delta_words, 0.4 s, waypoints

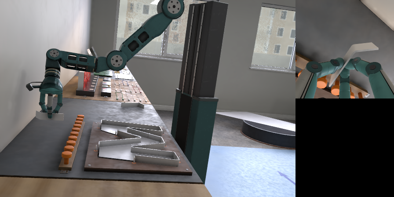R -377 335 1173, 0 100 0, -23 0 97, 0, tips 0 -10 152, 6 3 149, -5 3 151. Base. Camera 422, 2 19 98, 99 -11 0

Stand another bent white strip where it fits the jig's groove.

R right 138 down 1 away 33 cw 25 open 46t501536472i465480463m534477462 B500500500
